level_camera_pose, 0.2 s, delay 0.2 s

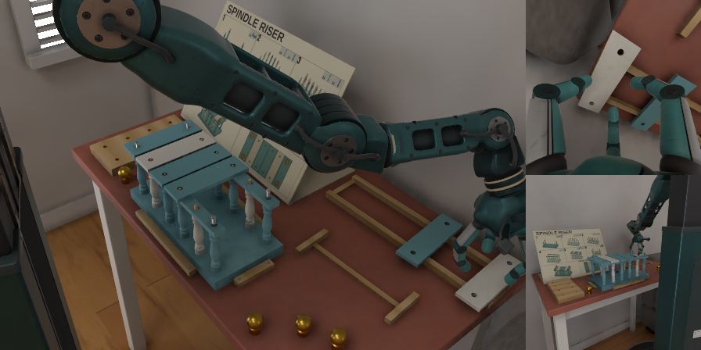R 394 713 671, 0 100 0, -64 0 77, 64, tips 0 -45 153, 33 19 152, -33 19 153. Base. Camera 763, 1 62 78, 100 -1 0
R598678418500600500436500577064t500500500i500500500m500500500 B500500500

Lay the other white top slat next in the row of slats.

R598678418500600500436500577060t500495500i495497501m504498500
